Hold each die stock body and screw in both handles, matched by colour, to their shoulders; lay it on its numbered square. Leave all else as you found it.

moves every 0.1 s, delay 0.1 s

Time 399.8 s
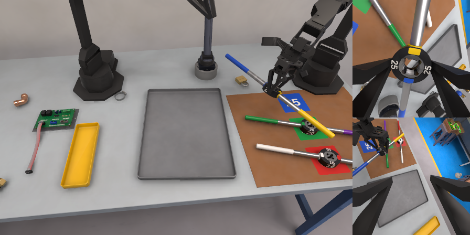C548 R524560392547575454472463411066 L577626394468592478432461437060

L526500508514480486500
L526500508512477488500
L527498509509474491500
L531498511506473494500
L534500513503472495500
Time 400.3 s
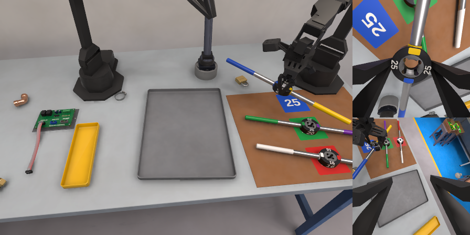C548 R524560392547575454472463411066 L589629400491599492449488415060

L537503516501473496500
L536505517499476498500
L534511517498481500500
L528514514497487501500
L521514511496491502500
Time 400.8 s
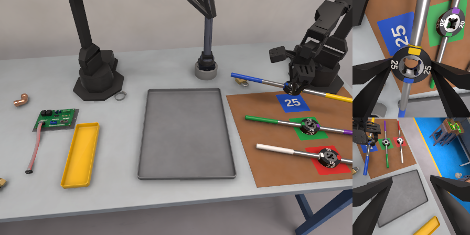C548 R524560392547575454472463411066 L603636407502600496479497402060

L513510506
L507506503
L502501501
L500496499
hold
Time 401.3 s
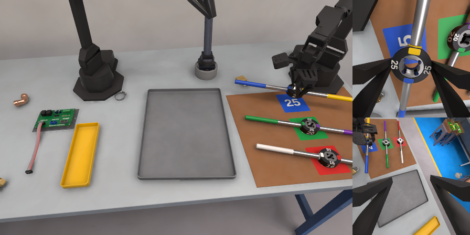C548 R524560392547575454472463411066 L608643410504600495484496401060

hold
L499496498498500502500
L501501499499500501500
L503507500
L506512501
L508515502
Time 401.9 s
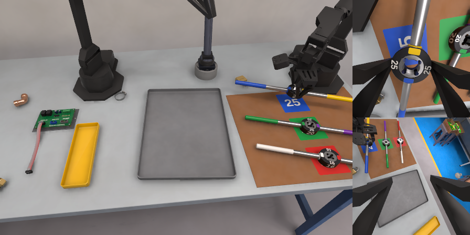C548 R524560392547575454472463411066 L608644411504600495484496401060

L509517502
L507517502
L505518501
L502518500
L501518499
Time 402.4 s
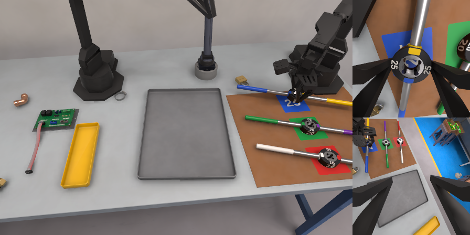C548 R524560392547575454472463411066 L611651412504600495484496401060

L500517498
L500516498
L499513498
L499509498
L500506498500499500500
